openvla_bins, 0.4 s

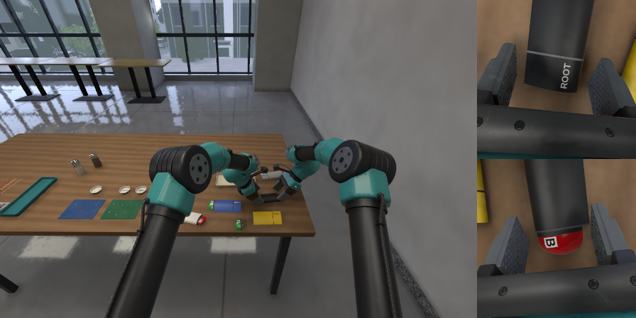R 189 157 941, -59 72 36, -13 -52 84, 64. L 86 166 932, 56 63 54, 12 58 -80, 74. Camera 716, 0 -81 -59

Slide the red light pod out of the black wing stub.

127 134 132 128 128 128 173 129 134 132 128 128 128 200
